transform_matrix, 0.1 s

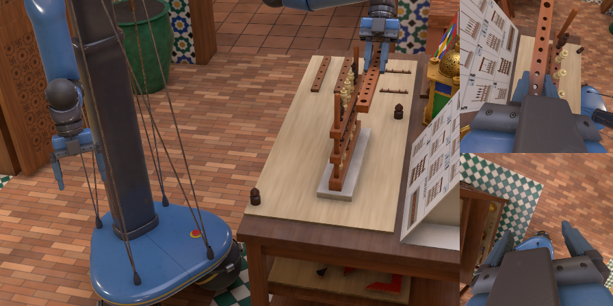R 418 -357 967, 27 -12 -96, -39 -92 0, 94. L 765 328 1139, 36 -56 -74, -84 -54 0, 28. Base. Camera 1721 -820 1890, -68 48 -55, 62 78 -8
right matrix: 0.879 -0.394 0.268 0.418 -0.377 -0.919 -0.115 -0.357 0.292 0.000 -0.956 0.967; gripper: 0.094
left matrix: 0.400 -0.844 0.358 0.765 -0.627 -0.537 -0.565 0.328 0.669 0.001 -0.743 1.139; gripper: 0.028
base: 0.000 0.000 0.000

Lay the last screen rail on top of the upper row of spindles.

right matrix: 0.879 -0.394 0.270 0.416 -0.377 -0.919 -0.114 -0.358 0.293 -0.002 -0.956 0.968
left matrix: 0.398 -0.843 0.361 0.763 -0.627 -0.537 -0.564 0.326 0.669 -0.002 -0.743 1.141; gripper: 0.000
base: -0.001 -0.001 0.000
